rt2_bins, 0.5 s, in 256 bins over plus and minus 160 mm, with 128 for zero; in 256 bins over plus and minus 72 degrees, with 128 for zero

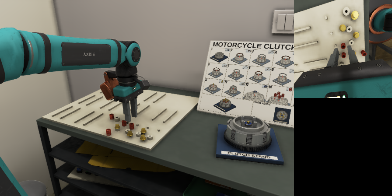R 447 -82 921, 0 -1 -100, -98 20 0, 29. Camera -291 -443 1312, 86 35 -37, 35 -94 -6

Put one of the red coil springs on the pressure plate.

0 128 127 125 128 128 128 188
